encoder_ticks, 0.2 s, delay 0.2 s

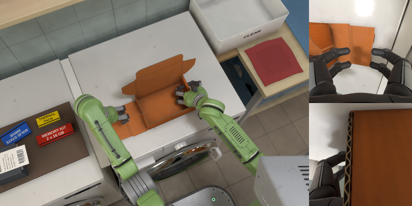R joints -16 -27 53 76 5 -68 -53, 581 -102 19, 72 1 -70, -1 100 1, 7, tips 19 -13 128, 18 10 125, -18 8 130, -18 -12 130. L joints 11 12 34 67 79 -151 -31, 552 219 42, 2 -27 -96, 0 96 -27, 45, tips 18 30 131, 18 -30 131, -18 -30 130, -18 30 130. Torso joints 718. Base. Camera 117 247 1274, 34 -15 -93, -40 -91 0
1864,1739,2651,2910,2110,1279,1445,7,19,-13,128,18,10,125,-18,8,130,-18,-12,130,2170,2182,2438,2808,2948,335,1691,45,18,30,131,18,-30,131,-18,-30,130,-18,30,130,718,0,0,2048

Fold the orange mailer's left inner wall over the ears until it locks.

1856,1734,2611,2913,2041,1365,1461,5,19,-11,127,18,10,125,-18,-4,122,-18,-1,123,2154,2208,2377,2817,2855,380,1645,45,18,30,131,18,-31,130,-18,-31,130,-18,31,130,717,0,0,2048
